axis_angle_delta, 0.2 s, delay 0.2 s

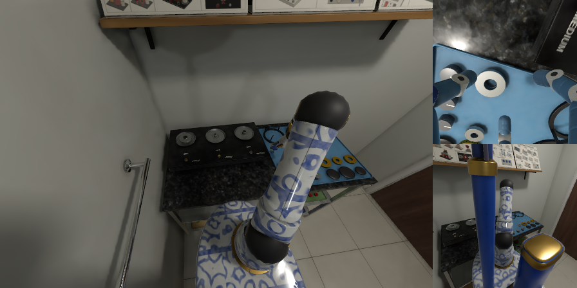R 436 -278 111, 0 -1 -100, 98 -21 1, 77, tips 0 -47 146, 41 23 147, -40 23 147. Base. Camera 17 141 761, 64 -9 -76, -13 -99 0

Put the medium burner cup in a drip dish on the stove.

position: -1.7 -4.3 -6.1; rotation: 0.10 0.70 0.71 0.7; gripper: 7.7; thumb: 0.0 0.0 0.0; index: -0.1 -0.1 0.0; middle: 0.0 0.0 0.0
base: 0.0 0.0 0.0
